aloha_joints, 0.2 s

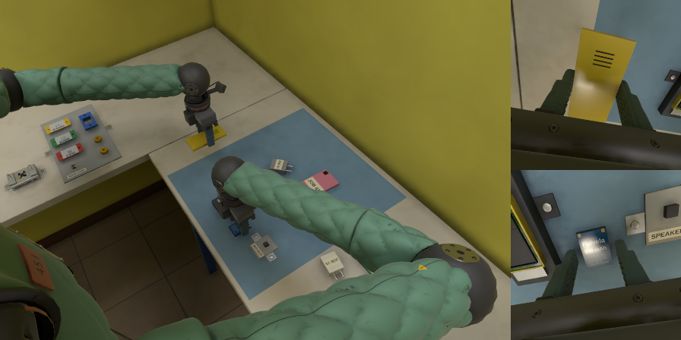R joints 68 24 -104 112 62 -77 108, 554 56 22, 0 0 -100, -24 -97 0, 48. L joints 43 54 -59 111 63 -91 34, 683 311 96, 0 0 -100, -25 -97 0, 52. Torso joints 857. Camera 201 -411 922, 44 48 -76, 68 -73 -6
[0.757, 0.945, -1.023, 1.929, 1.100, -1.580, 0.599, 0.47, 1.193, 0.423, -1.814, 1.952, 1.083, -1.346, 1.876, 0.44, 0.857]

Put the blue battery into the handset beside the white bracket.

[0.757, 0.945, -1.023, 1.930, 1.100, -1.580, 0.599, 0.38, 1.185, 0.421, -1.817, 1.945, 1.073, -1.341, 1.875, 0.44, 0.857]
